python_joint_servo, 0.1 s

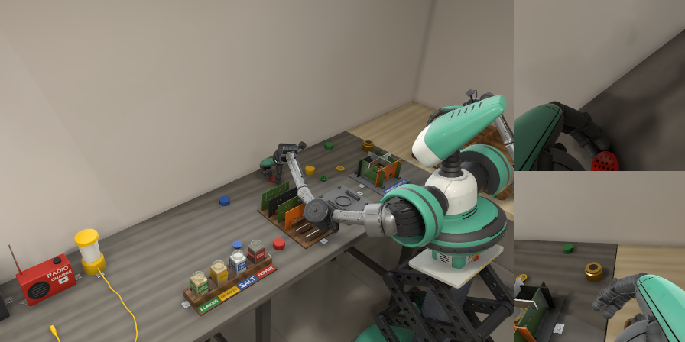R joints -14 61 71 118 106 -91 33, 375 -395 207, 5 63 -78, 99 -12 -3, 60, tips 16 9 125, 24 84 125, 6 84 125, -10 41 66, -22 39 59. L joints 78 25 -44 64 38 -74 24, 734 209 16, -1 0 -100, -100 -2 1, 34, tips 15 -21 124, 24 -71 125, 6 -70 125, -10 -40 66, -21 -39 60. Torso joints 168. Base. Camera -500 1246 1130, 66 -51 -56, -61 -79 0
right.servo_j([-0.248, 1.065, 1.240, 2.066, 1.854, -1.587, 0.573])
right.gripper.move(0.060)
right.move_thumb(0.016, 0.009, 0.125)
right.move_index(0.024, 0.084, 0.125)
right.move_middle(0.006, 0.084, 0.125)
right.move_ring(-0.010, 0.041, 0.066)
right.move_little(-0.022, 0.039, 0.059)
left.servo_j([1.354, 0.438, -0.765, 1.118, 0.659, -1.299, 0.424])
left.gripper.move(0.034)
left.move_thumb(0.015, -0.021, 0.124)
left.move_index(0.024, -0.071, 0.125)
left.move_middle(0.006, -0.070, 0.125)
left.move_ring(-0.010, -0.040, 0.066)
left.move_little(-0.021, -0.039, 0.060)
torso.move(0.168)
base.move(0.000, 0.000, 0.000)

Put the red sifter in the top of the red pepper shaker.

right.move_thumb(0.015, 0.009, 0.125)
right.move_little(-0.021, 0.039, 0.059)
left.gripper.move(0.026)
left.move_thumb(0.015, -0.025, 0.124)
left.move_index(0.024, -0.067, 0.125)
left.move_middle(0.006, -0.065, 0.125)
left.move_ring(-0.010, -0.040, 0.065)
left.move_little(-0.021, -0.039, 0.059)
